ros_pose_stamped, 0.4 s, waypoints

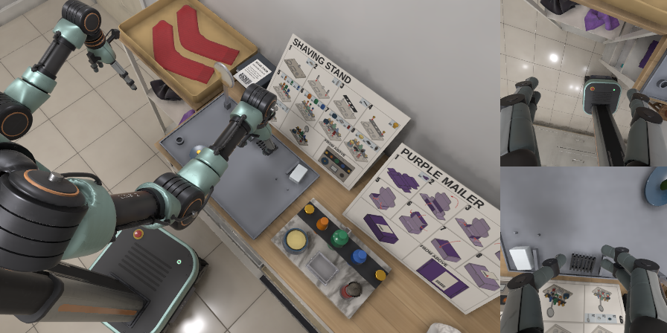R 537 -274 99, 0 2 -100, 7 100 2, 51, tips 0 -35 145, 12 34 147, -12 34 146. L 486 228 153, 0 0 -100, 0 -100 0, 126, tips 0 75 145, 12 -74 147, -12 -74 147. Base. Camera 109 -528 1032, 35 22 -91, 53 -85 0
right_pose: {position: {x: 0.5375, y: -0.2742, z: 0.0987}, orientation: {x: 0.037, y: 0.999, z: 0.011, w: 0.001}}
right_gripper: {position: 0.0514}
right_thumb: {thumb_x: 0.0000, thumb_y: -0.0347, thumb_z: 0.1452}
right_index: {index_x: 0.0115, index_y: 0.0339, index_z: 0.1467}
right_middle: {middle_x: -0.0115, middle_y: 0.0337, middle_z: 0.1463}
left_pose: {position: {x: 0.4862, y: 0.2278, z: 0.1535}, orientation: {x: -1.000, y: 0.000, z: -0.002, w: 0.001}}
left_gripper: {position: 0.1261}
left_thumb: {thumb_x: 0.0000, thumb_y: 0.0751, thumb_z: 0.1455}
left_index: {index_x: 0.0115, index_y: -0.0741, index_z: 0.1465}
left_middle: {middle_x: -0.0115, middle_y: -0.0741, middle_z: 0.1465}
base: {forward: 0.0000, left: 0.0000, turn_left: 0.000}

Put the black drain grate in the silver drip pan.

right_pose: {position: {x: 0.5433, y: -0.2697, z: 0.0966}, orientation: {x: 0.036, y: 0.999, z: 0.009, w: -0.002}}
right_gripper: {position: 0.0519}
right_thumb: {thumb_x: 0.0000, thumb_y: -0.0349, thumb_z: 0.1452}
right_index: {index_x: 0.0115, index_y: 0.0342, index_z: 0.1468}
right_middle: {middle_x: -0.0115, middle_y: 0.0340, middle_z: 0.1463}
left_pose: {position: {x: 0.4921, y: 0.2325, z: 0.1490}, orientation: {x: -1.000, y: 0.000, z: 0.001, w: 0.000}}
base: {forward: 0.0815, left: 0.0585, turn_left: -0.158}
